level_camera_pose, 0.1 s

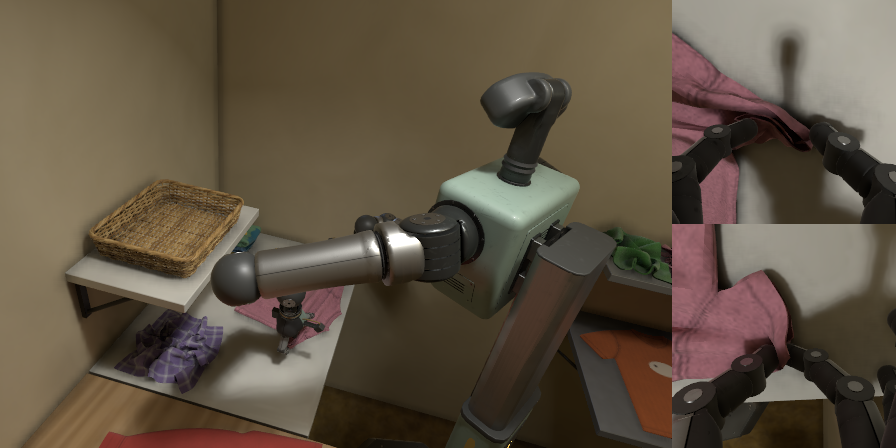R 150 1003 1244, -22 97 6, 21 -1 98, 0, tips 0 -12 145, 23 78 145, 0 4 147, -23 78 145. L -3 995 914, 5 98 19, -35 20 -92, 37, tips 0 28 145, 23 -102 129, 0 -27 146, -23 -103 129. Base. Camera 1833, 7 53 84, 99 -13 0
R537751561478597506521499598000t500500500i500500500m500500500r500500500 L499749478505598519465520408037t500500500i500500500m500500500r500500500 B500500500

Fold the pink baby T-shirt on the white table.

R537751561478597506521499598001t500528484m500458467r500501500 L500745478505598519466519408037
